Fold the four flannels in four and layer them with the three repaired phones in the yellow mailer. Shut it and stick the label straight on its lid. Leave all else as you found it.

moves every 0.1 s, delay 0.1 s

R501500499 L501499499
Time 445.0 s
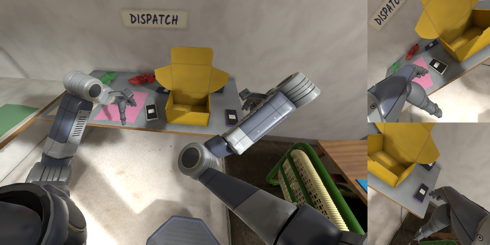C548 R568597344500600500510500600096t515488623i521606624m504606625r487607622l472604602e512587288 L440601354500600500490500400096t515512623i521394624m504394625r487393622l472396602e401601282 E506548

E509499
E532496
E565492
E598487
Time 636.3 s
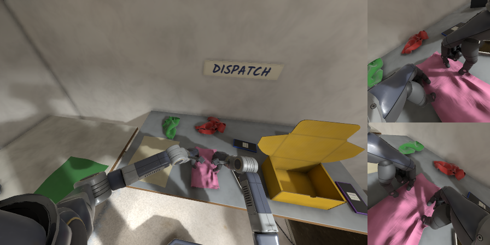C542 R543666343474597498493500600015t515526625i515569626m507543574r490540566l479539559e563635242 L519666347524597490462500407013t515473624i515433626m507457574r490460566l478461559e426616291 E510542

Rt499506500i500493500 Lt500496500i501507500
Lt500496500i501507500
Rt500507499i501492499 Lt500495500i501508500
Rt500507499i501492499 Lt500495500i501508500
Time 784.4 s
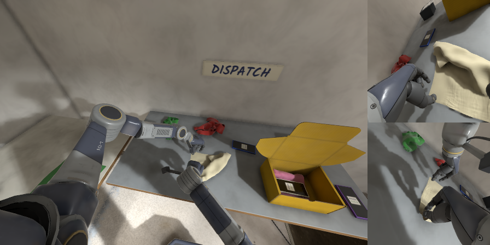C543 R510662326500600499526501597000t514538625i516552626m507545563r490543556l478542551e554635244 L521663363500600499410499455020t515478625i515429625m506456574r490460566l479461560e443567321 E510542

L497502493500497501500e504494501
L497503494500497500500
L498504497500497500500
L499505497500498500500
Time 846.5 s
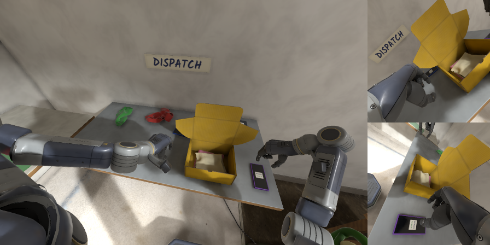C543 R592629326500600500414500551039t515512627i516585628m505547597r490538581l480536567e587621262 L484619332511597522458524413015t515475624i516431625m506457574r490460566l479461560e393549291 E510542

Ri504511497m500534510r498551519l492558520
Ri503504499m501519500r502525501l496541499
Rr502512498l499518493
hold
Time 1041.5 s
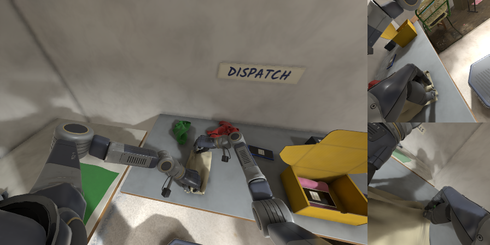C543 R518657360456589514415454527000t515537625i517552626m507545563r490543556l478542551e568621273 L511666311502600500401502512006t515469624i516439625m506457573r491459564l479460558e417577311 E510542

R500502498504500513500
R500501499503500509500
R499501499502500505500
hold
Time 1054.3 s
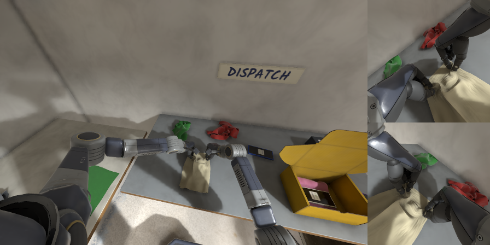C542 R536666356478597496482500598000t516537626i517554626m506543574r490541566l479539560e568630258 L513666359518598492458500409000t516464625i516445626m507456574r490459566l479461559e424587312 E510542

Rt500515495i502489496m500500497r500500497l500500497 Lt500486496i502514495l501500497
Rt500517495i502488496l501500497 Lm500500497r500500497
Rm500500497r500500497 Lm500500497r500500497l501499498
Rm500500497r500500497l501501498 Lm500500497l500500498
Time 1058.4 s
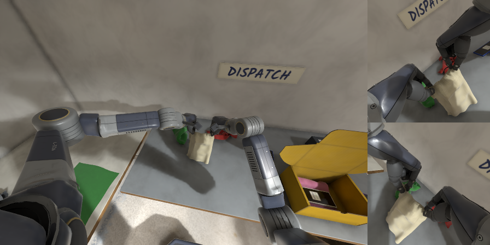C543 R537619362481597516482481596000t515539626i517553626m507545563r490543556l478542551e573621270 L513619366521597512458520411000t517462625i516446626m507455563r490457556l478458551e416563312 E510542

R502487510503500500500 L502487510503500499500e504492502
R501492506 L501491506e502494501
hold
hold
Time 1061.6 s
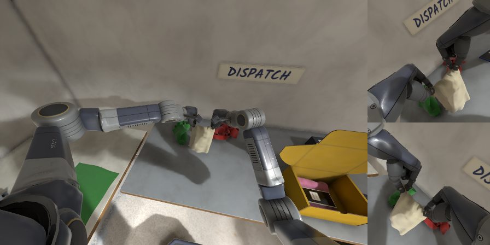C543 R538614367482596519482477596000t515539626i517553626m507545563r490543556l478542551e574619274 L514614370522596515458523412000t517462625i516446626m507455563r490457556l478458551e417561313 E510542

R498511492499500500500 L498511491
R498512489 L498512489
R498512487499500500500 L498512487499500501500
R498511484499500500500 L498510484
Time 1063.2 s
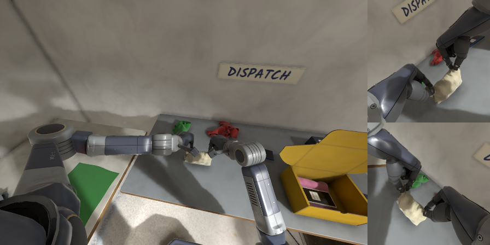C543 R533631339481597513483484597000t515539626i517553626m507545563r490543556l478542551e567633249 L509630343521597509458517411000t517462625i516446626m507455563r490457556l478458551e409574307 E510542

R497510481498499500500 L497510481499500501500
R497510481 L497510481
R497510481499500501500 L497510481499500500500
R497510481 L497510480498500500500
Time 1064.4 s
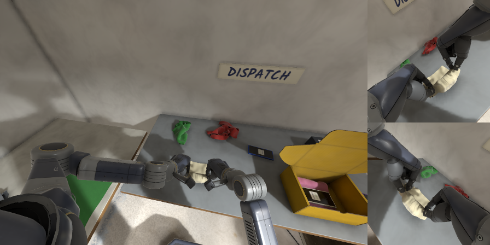C542 R529644317480598508482488598000t515539626i517553626m507545563r490543556l478542551e555636221 L505644321519598504458512410000t517462625i516446626m507455563r490457556l478458551e406587300 E510542

hold
hold
hold
hold
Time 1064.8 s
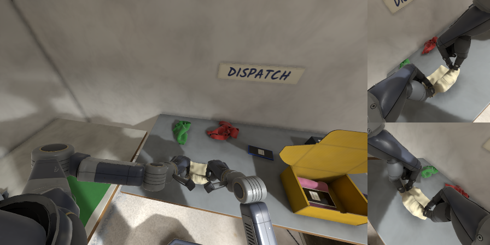C542 R529644317480598508482488598000t515539626i517553626m507545563r490543556l478542551e555636221 L505644321519598504458512410000t517462625i516446626m507455563r490457556l478458551e406587300 E510542

R501500499 L500500499
R501500500501500500500 L500501500501500500500
R501501502502500500500 L501501502502500500500
R501501503502500500500 L501501502502500499500
R501501503502500499500 L501501503502500499500
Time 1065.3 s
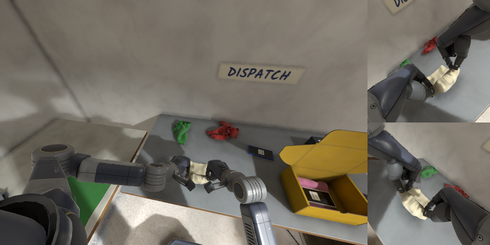C542 R529644317480598509482487598000t515539626i517553626m507545563r490543556l478542551e555636221 L505644321519598505458513410000t517462625i516446626m507455563r490457556l478458551e406587299 E510542

R501502503503500499500 L500501504503500500500
R500502504504500500500 L500502505504500500500
R501502505504500500500 L501502505504500499500
R501503505504500499500 L501502505504500499500
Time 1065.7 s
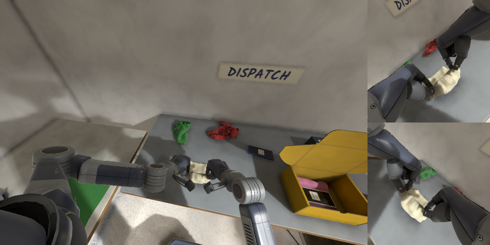C542 R529645320481597514482482597000t515539626i517553626m507545563r490543556l478542551e554636219 L505645324520597510458518411000t517462625i516446626m507455563r490457556l478458551e405590298 E510542

R501503505504501499500 L501503505504500499500
R501503505504500499500 L501503505504500499500
R501503505504500499500 L501503505504500499500
R501503506504500500500 L501503505504500499500
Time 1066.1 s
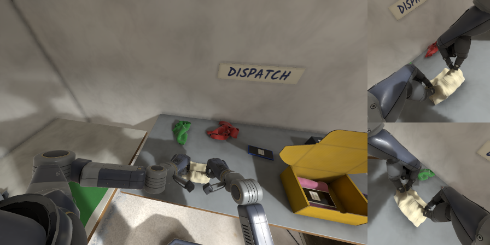C542 R530647323482597519482478596000t515539626i517553626m507545563r490543556l478542551e554636218 L506646326521597515458523412000t517462625i516446626m507455563r490457556l478458551e405592297 E510542

R501503506504500500500 L501503506504500500500
R501503506504500499500 L501503506504500500500
R501503506504500499500 L502503506504500499500e501504499
R501503506505500499500 L501503506504500499500
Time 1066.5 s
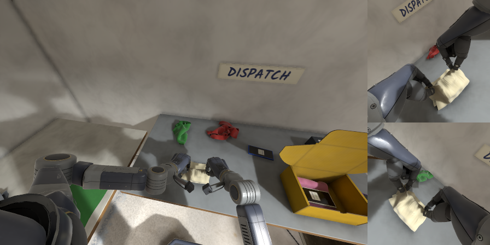C542 R530648326483595525482472594000t515539626i517553626m507545563r490543556l478542551e553635217 L506648329522595521458528414000t517462625i516446626m507455563r490457556l478458551e405594295 E510542

R501504506505500499500 L501503507504500499500
R501503506504500500500 L501503507504500499500
R501503507504500500500 L501504507504500499500
R502504507504500499500 L501504507504500499500
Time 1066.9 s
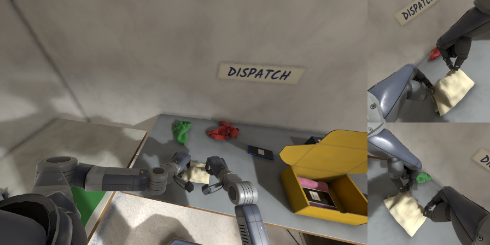C542 R530650330484594531481466592000t515539626i517553626m507545563r490543556l478542551e553635217 L506650334524593527459535416000t517462625i516446626m507455563r490457556l478458551e406597294 E510542

R501503507504500499500 L501504506504500499500
R501503506504500499500 L502504505504500499500
R501504506504500499500 L501504505505500500500
R501505505504501500500 L501504505504500500500
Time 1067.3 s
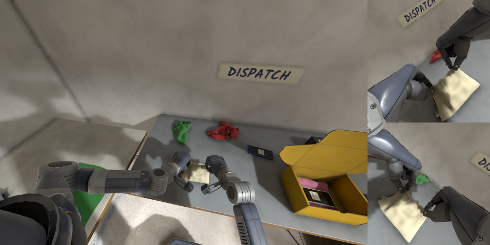C542 R531652333485592537481461590000t515539626i517553626m507545563r490543556l478542551e553635217 L507652337525591532459540418000t517462625i516446626m507455563r490457556l478458551e406600291 E510542

R501504504504500500500 L501504505504500499500
R501505503504500499500 L501504504504500499500
R501505502504500499500 L500504503504500499500
R500505501503500500500 L500505502503500499500e501505497
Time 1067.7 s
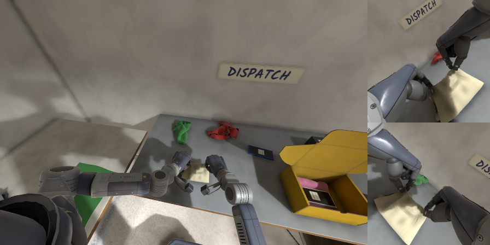C542 R531654336486590542481456588000t515539626i517553626m507545563r490543556l478542551e553635216 L507654339525589538459545421000t517462625i516446626m507455563r490457556l478458551e407603289 E510542

R500505501502500500500 L500506500e502503499
R500506501500500500500 L500506500500500500500
R500507500498500500500 L500506501498500501500
R499507500497500501500 L500507501497500501500
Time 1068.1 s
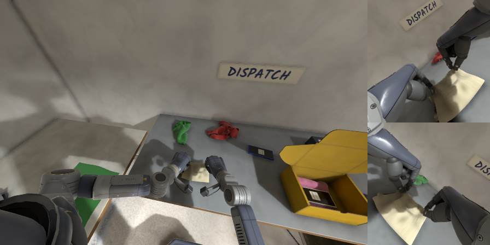C542 R531656337486589544481454587000t515539626i517553626m507545563r490543556l478542551e553635216 L507656340526588539460547421000t517462625i516446626m507455563r490457556l478458551e407604289 E510542

R500507501497500501500 L500507500497500501500
R500508500496500500500 L500508500496500501500
R500507500494500501500 L500507500494500501500
R500506500490500502500 L500506500490500502500
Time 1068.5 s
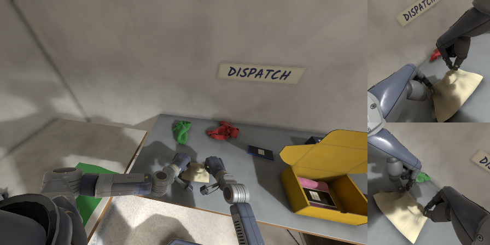C542 R531660337486591539481459589000t515539626i517553626m507545563r490543556l478542551e554636218 L507660341525591535459542419000t517462625i516446626m507455563r490457556l478458551e408604290 E510542

R501506500486500503500 L500506500486500503500
R501505500485500503500 L501505500485500503500
R501504500486500502500 L501504500486500503500e509474524
R500503500486500502500 L500504499486500503500e510471524
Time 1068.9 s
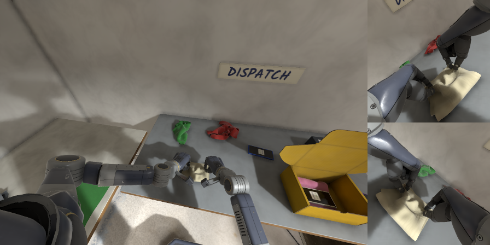C542 R531663337482596521482475595000t515539626i517553626m507545563r490543556l478542551e557636226 L507663340522596517458525413000t517462625i516446626m507455563r490457556l478458551e410596298 E510542

R500503500486500503500 L500504500486500503500e511471522
R500503500488500503500 L500503500489500502500e510476517
R501502500491500502500 L500501500491499501500
L500501499
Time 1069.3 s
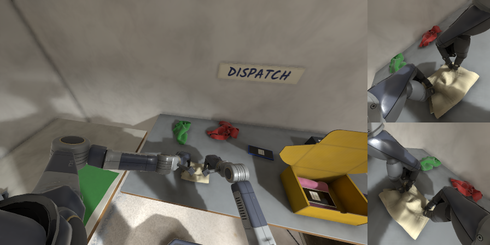C543 R531664336478598502483494598000t515539626i517553626m507545563r490543556l478542551e562636236 L507664340518598498457506410000t517462625i516446626m507455563r490457556l478458551e414585307 E510542

hold
hold
hold
Rt501514495 L501500500
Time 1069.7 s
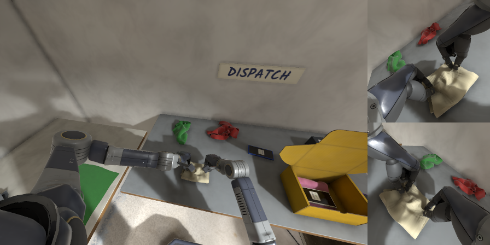C542 R531664336478597498483498599000t515539626i517553626m507545563r490543556l478542551e563636238 L507665340518598494458502409000t517462625i516446626m507455563r490457556l478458551e415582309 E510542

R500501500t500507497i500495498m500499503r500499502l500499501 Lt499495498i501506498m500500502r500501502l500501501
Rt500493499i499509500m500498507r500498506l501499503 L501500500t499507499i500492500m500502507r500501504l501501503
R501501500499500500500t500484499i498521501m500499507l501497506 L500500501t499516499i499482499m500501507r500504507l501502507
R501501501t500483499i498525500m500500506l501498507 L501499501499500501500t499517500i499480499m500500506r500502508l500502505
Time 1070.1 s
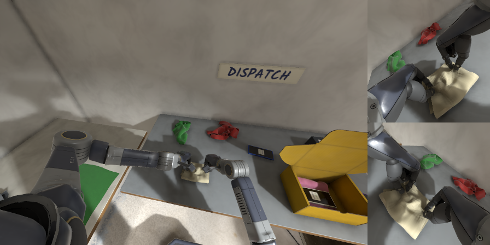C542 R531665336478597498483499599000t515536625i517554626m507543567r490541559l478541553e563636238 L507665340518598494458502409000t516464624i516444626m507457567r490458559l478459553e416582309 E510542

Ri499516498m500500506r500500502 L501499501i499486499m500500503l500501502
R500499500t500495500i500504499m500499504r500500502 Lt499505500i499495500l500500502
R500499500t500499500m500500503r500500502l500500502 L500499500t500501500m499500504
R501499501r500500502l500500501 Lr500500501
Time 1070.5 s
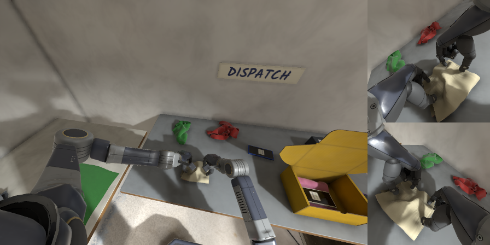C543 R531665337478597497483499599022t515521625i515573625m507543574r490541563l479539559e563635239 L507665341517598493458501409022t515479624i515427625m507457572r490460565l478461558e416581309 E510542

Rr500500502 L501499501l500500501
R501499501r500500502 Ll500500501
L501499501
R500499500
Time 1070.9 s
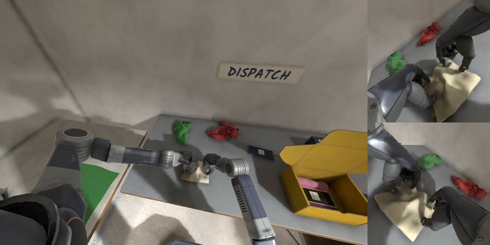C543 R531665338478597497483499599022t515521624i516573626m507543575r490541565l479539560e563635240 L507665341517598493458501409022t515479624i515427625m506457574r490460566l478460559e417581310 E510542

R500499500499500500500 L500499500499500500500
R501499501 L500499500
hold
L501500500
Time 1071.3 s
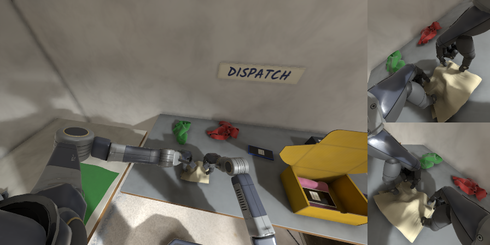C543 R531665338478597496483500599022t515521624i516573626m507543575r490541566l479539560e564635241 L507664342517598492458500409022t515479624i515427625m506457574r490460566l478460559e417580310 E510542

hold
hold
hold
R499497499 L500497498
R499495498 L499495497
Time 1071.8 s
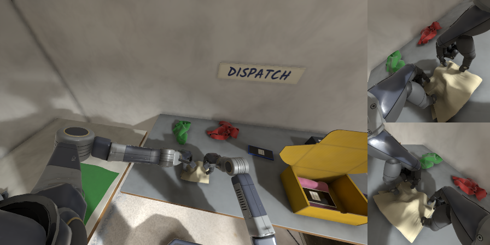C543 R531664338478597496483500599022t515521624i516573626m507543575r490541566l479539560e564635241 L508664342517598492458500409022t515479624i515427625m506457574r490460566l478460559e417580310 E510542

R498496498 L498495497
R497497497 L498497497
R496499497 L498499496
R497501498 L499502496
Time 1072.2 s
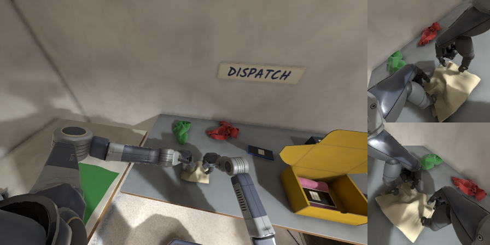C543 R530663338478597496483500599022t515521624i516573626m507543575r490541566l479539560e563635241 L507663341517598492458500409022t515479624i515427625m506457574r490460566l478460559e416579310 E510542

R498504498 L500504497
R499505498 L500505499
R500505499 L500505499
R501505499 L500505499
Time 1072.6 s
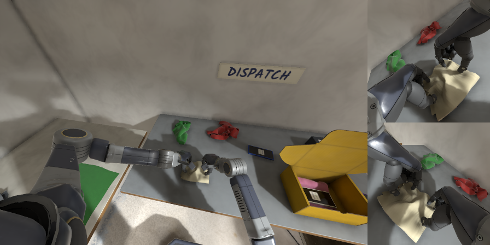C543 R530665337478597496483500599022t515521624i516573626m507543575r490541566l479539560e563635240 L507665340517598492458500409022t515479624i515427625m506457574r490460566l478460559e416581309 E510542

R500503499
Ri499499500 Li500501500
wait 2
Rt500505500i500494500 Lt500495500i500505500
hold
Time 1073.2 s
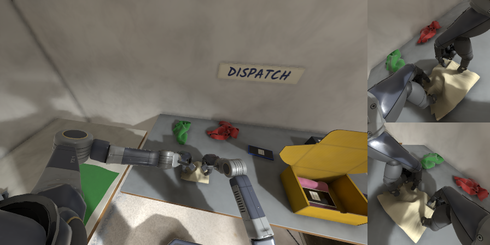C542 R529666338478597496483500599022t515521624i515572626m507543575r490541566l479539560e563635240 L507666341517598492458500409022t515479624i515427625m506457574r490460566l478460559e416582309 E510542

Rt500505500i500494500 Lt500495500i500506500
Rt500505500i500493500 Lt500495500i500506500
Rt500504500i500493500 Lt500495500i500506500
Rt500505500i501493500 Lt499495500i500507500
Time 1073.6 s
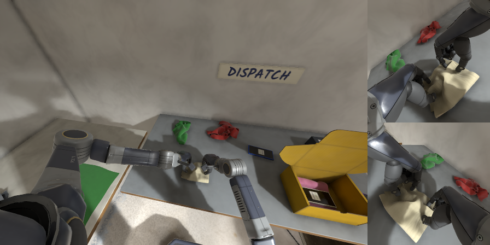C542 R529666338478597497483499599013t515527625i515567626m507543575r490541566l479539560e563635240 L507665341517598492458500409015t516474625i515432626m506457574r490460566l478460559e416582309 E510542

Rt500505500i501492499 Lt499494500i500507500
Ri501492499 Lt500494499i501508499
Rt500505500i501492499 Lt500493499i501509499
Rt499505500i500494500 Lt500493499i501508499
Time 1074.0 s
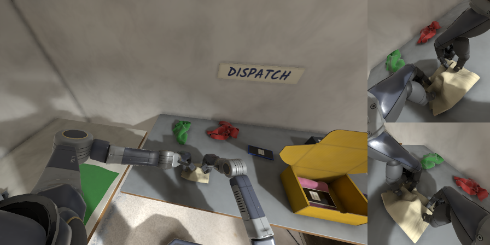C542 R530666338478597497483500599004t515532625i516559626m507544575r490541566l479539560e563635240 L507665341517598492458500409007t515470625i516439626m506456575r490460566l478460559e416582309 E510542

Rt499505500i500494500 L500501499
Rt500506500i501493500 Li501506500
Rt500506499i501492498 Lt500495500i501506500
Rt500506500i501492498 Lt500494500i501508499
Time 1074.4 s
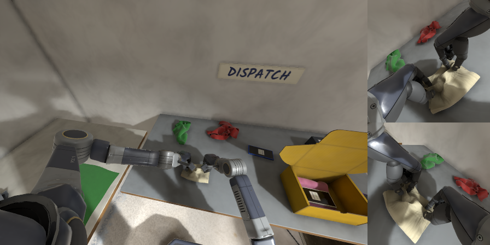C542 R529666338478597497483500599000t515537625i516555627m507544575r490541566l479539560e563635240 L507666340517598492458500409002t516467625i516443626m506456575r490460566l478460559e416582309 E510542

Ri500496499 Lt499493500i501509498
Rt500509497i501492497m500500499r500500499l500500499 Lt500495498i501507498
Rt501514495i502487495m500500497r500500497l501500497 Lt500490497i502511497m500500498r500500498l501500499
Rt501514495i503485495 Lt500485495i502515495m501500497r500500497l501500497
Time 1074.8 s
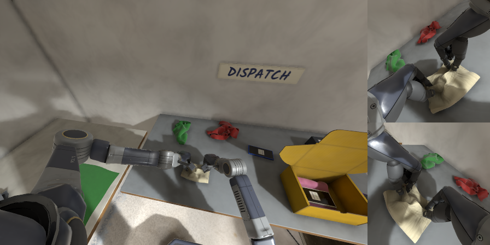C542 R530666338478597496483500599000t515538626i516554626m507544574r490541566l479539560e563635240 L507665341517598492458500409000t516466626i517447626m506456575r490460566l478460559e416582309 E510542

Rm500500497r500500497
Rm500500497r500500497l501500497 Lm500500497r500500497
Rm500500497 Lm500500497r500500497l500500498
Rm500500497r500500497 Lm500500497l500500498
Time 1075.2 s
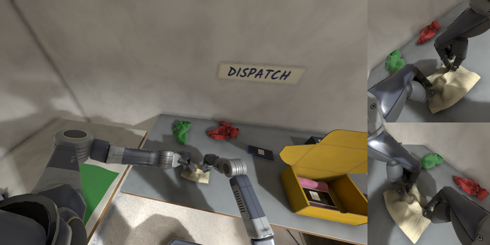C542 R530666338478597496483500599000t516538625i518553626m507544571r490540562l479539556e563635240 L507665340517598492458500409000t516465625i517448626m507456571r490460563l479460556e416582309 E510542

Rm500500497r500500497l500500498 Lm500500497r500500497l500499498
Rm500500497l500500498 Lm500500497r500500497l501499498
Rm500500497r500501497 Lm500500497l500499498
Rm500500497l500501499 Lm500500497r500499497l500499498
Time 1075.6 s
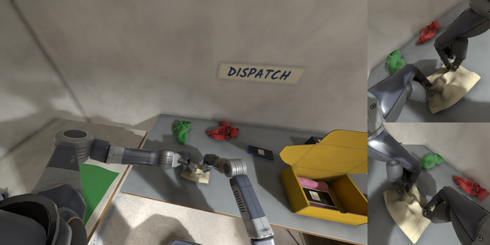C542 R530666338478597496483500599000t516538625i518553626m507544566r490540558l479539553e563635240 L507665340517598492458500409000t516465625i517448626m506456567r490460559l479459554e416582309 E510542

Rl500501499 Lm500500497l500499498
R500499499m500501498r499501499 L500500499
R500496498l500501499 L500497499m500499498r499499499e502494503
R500493498r499501499 L500493499l500500499e500491503
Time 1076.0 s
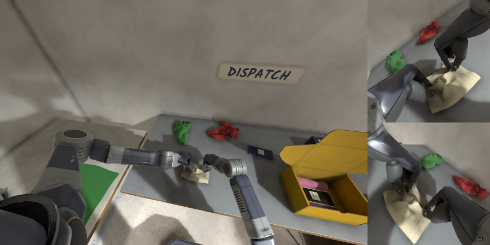C542 R530666338478597496483500599000t516538625i518553626m507544564r490541557l479540552e563635240 L507665340517598492458500409000t516465625i517449626m506456564r490459557l479458552e416582309 E510542

R500490499r500501499l500501499 L500490499r499498499
R501489499l500501499 L500489499
R500489499 L500489498
R500490499r500501500e505498505 L500490498
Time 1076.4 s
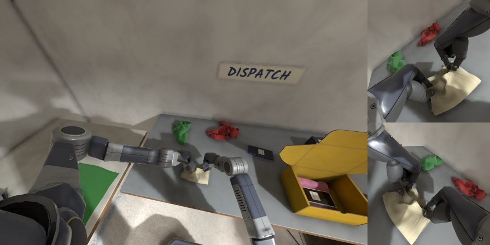C543 R530662337478597496483500599000t516538625i518553626m507545563r490542556l478541551e563635241 L507662340517598492458500409000t516465625i517449626m506455563r490458556l478458551e416578310 E510542

R500491499 L500491499
R501493499 L500493500
hold
hold
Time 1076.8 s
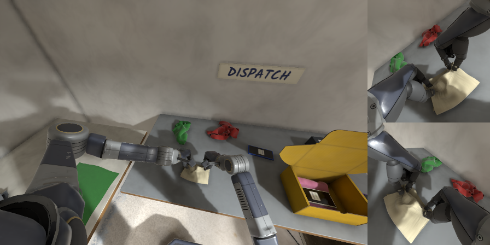C543 R530658337478597496483500599000t516538625i518553626m507545563r490543556l478542551e565635242 L506658340517598492458500409000t516465625i517449626m506455563r490457556l478458551e415575310 E510542

hold
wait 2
R500496498501500500500 L500495498501500500500
R500491497 L500491497
R500488497502500500500 L500488497502500500500
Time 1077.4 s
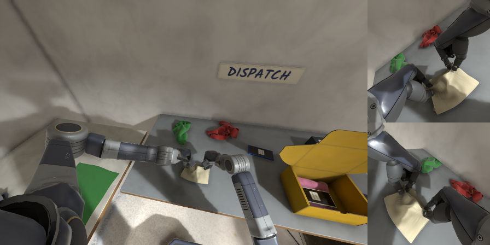C543 R529656337478597497483499599000t516538625i518552626m507545563r490543556l478542551e565635242 L506656340517598493458501409000t516465625i517449626m506455563r490457556l478458551e415575310 E510542

R500487497 L500487497502500499500
R500487497502500499500 L500487497502500499500e497492500
R500487498502500499500 L499487498502500500500
R500488497502500500500 L500488497502501500500
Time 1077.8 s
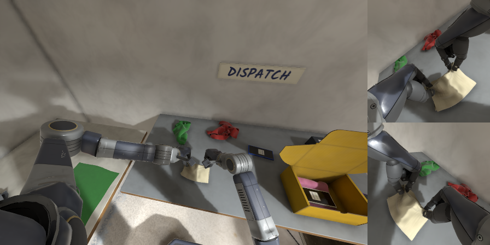C543 R529651336479598500483497598000t516538625i518552626m507545563r490543556l478542551e565635242 L506651339518598495458503409000t516465625i517449626m506455563r490457556l478458551e413573310 E510542

R500489498 L500490498
R500494498 L500494498501500500500
hold
hold
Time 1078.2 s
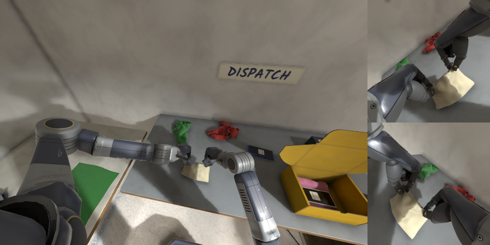C543 R529648336478598501483495598000t516538625i518552626m507545563r490543556l478542551e565635243 L506648339518598497458505410000t516465625i517449626m506455563r490457556l478458551e412571309 E510542

hold
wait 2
R500493498501499500500 L500493498
R500485497 L500485497501500500500
R499478495502500499500 L499478495502500500500
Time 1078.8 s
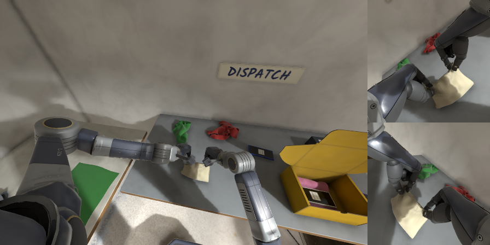C543 R529646335478598501482495598000t516538625i518552626m507545563r490543556l478542551e565635243 L506646338518598497458505410000t516465625i517449626m506455563r490457556l478458551e412570309 E510542

R498475492 L499475492e496484499
R498475490502500500500 L499475490502500500500e496483499
R499476489502500500500 L499476489502500499500e496485498
R499478486502500500500 L498478487502500499500
